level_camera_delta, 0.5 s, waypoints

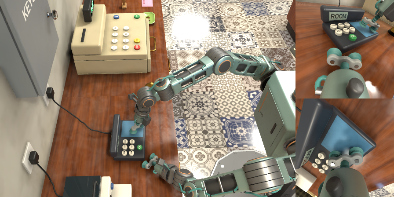R -57 1079 754, -25 96 -14, 60 27 76, 40. L -2 1100 606, -68 37 64, 68 -1 73, 40. Camera 1125, 0 76 65, 100 1 0

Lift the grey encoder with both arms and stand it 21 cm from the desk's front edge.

R534423515491499531500 L558451447487500488500
